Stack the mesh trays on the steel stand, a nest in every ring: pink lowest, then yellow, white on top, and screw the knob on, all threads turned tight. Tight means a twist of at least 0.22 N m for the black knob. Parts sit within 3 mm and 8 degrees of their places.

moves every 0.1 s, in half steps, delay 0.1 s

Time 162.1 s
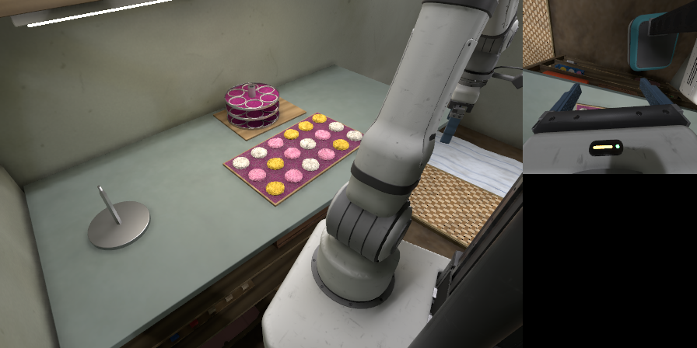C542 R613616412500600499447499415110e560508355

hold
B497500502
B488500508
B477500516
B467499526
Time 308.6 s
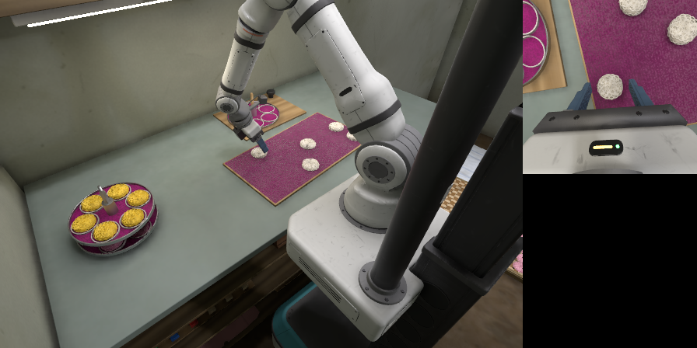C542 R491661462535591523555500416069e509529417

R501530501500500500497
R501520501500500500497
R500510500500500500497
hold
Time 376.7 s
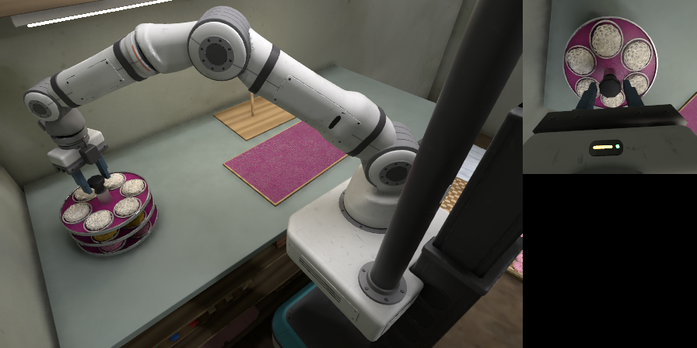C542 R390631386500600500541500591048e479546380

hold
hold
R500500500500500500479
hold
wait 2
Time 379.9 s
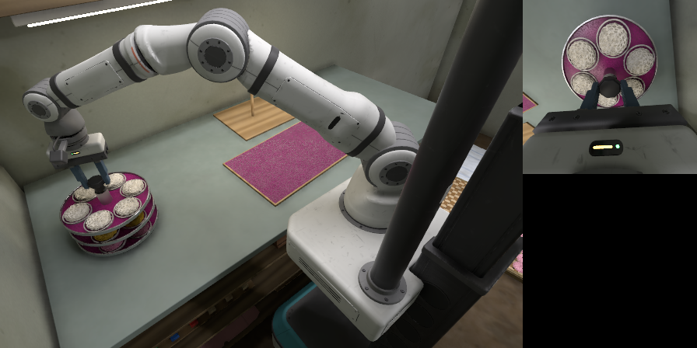C542 R390632387501600501402501479038e479547380

R500500497499618501500
R500500497499618501500
R500500497499620501500
R499500499499620501500
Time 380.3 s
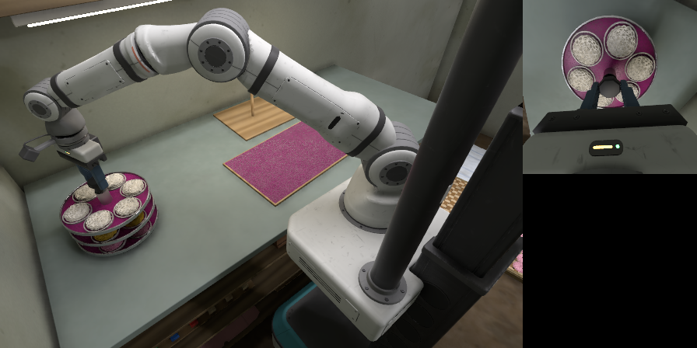C542 R390632387501600500419501558038e479547380

R499500499499594501500
R499500499499550501500
hold
hold
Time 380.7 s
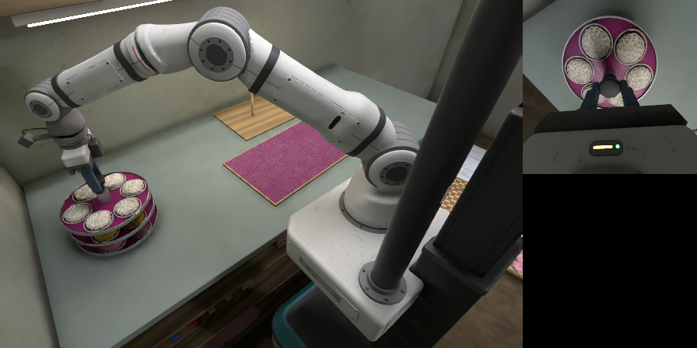C542 R390632387500600500469500595038e479546380

hold
R497500500500500500510
R497500500500500500509
hold
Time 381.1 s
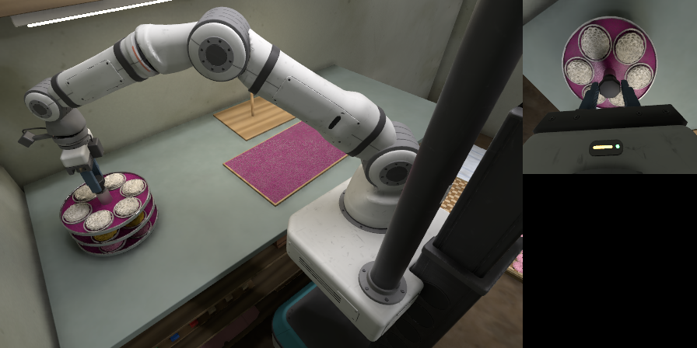C542 R390632387500600500470500595048e479547380

hold
R503500500500476500500
R501500499500434500500
R500500500501402501500
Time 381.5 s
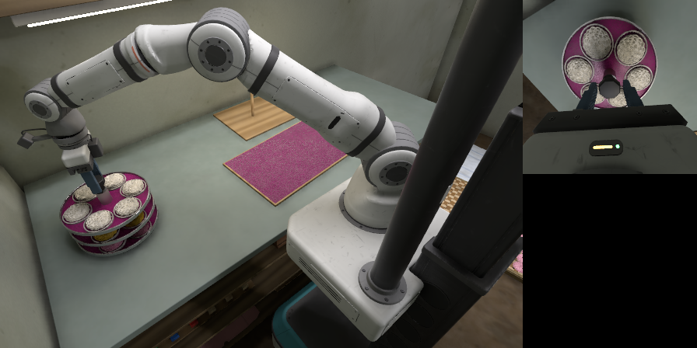C542 R390632387500600500460500592047e479546380

R500498500501390501500
R500498500501388501500
R500498500500388500500
R500500500500388500500
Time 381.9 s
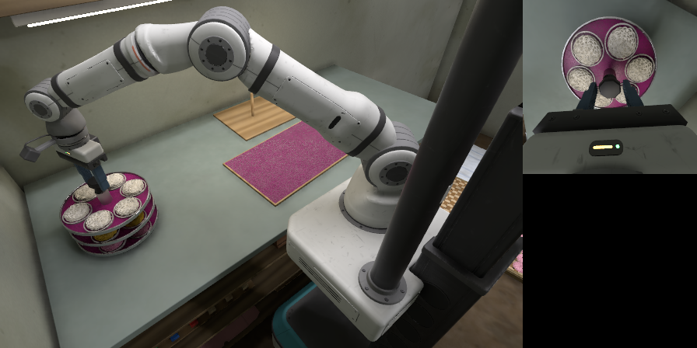C542 R390632387500600500408500538047e479546380

R500500500500388500500
R500500500501388501500
R500500500503388500500
R500500500503388500500
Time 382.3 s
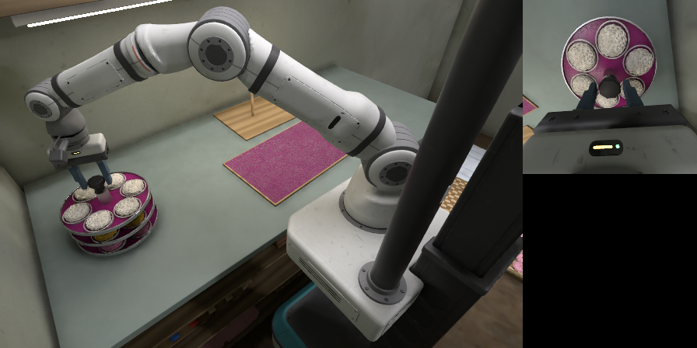C542 R390632387500600500408499462047e479546380

R500500500500388500500
R500498500500388500500
R501498501500388500500
R501500499501388501500
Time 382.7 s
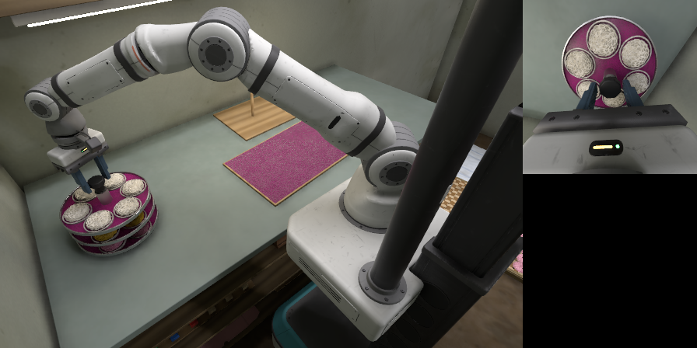C542 R390632387500600500462500408047e479546381

R500500500501388501500
R500498500503388500500
R500500500503388500500
R500500500500388500500
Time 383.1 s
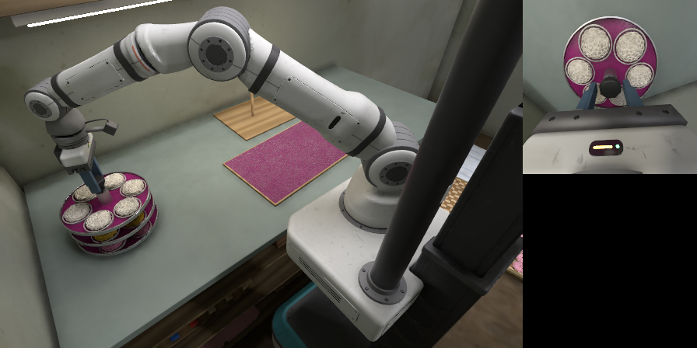C542 R390632387500600500538500408047e479546380

R500500500500388500500
R500500500501388501500
R501500499501388501500
R501498499501388501500
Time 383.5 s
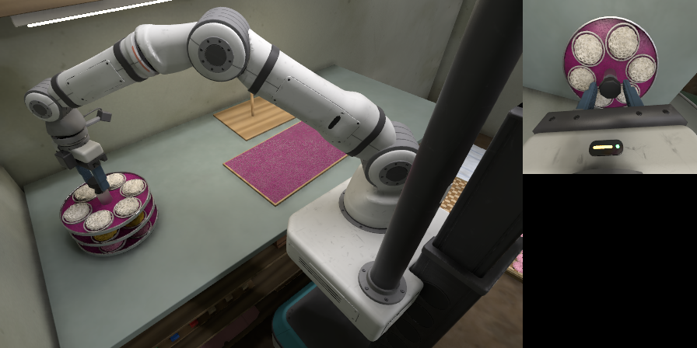C542 R390632387500600500596500471047e479546380

R500498500501388499500
R500500500503388500500
R500500500501388501500
R501498501500388500500
